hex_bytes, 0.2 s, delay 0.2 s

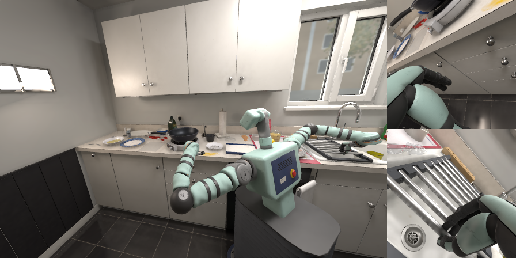R 1094 493 895, 2 99 16, 22 -16 96, 7, tips 13 30 104, 19 50 105, 4 51 105. L -65 486 773, 0 100 0, 51 0 -86, 81, tips 13 10 103, 18 -89 104, 3 -89 105. Base. Camera 527, -1 28 96, 100 5 0

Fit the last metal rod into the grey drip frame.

7FA7FF823800800800FFF800800800800800800800800800800800800800800800000800800800800800800800800800800800800
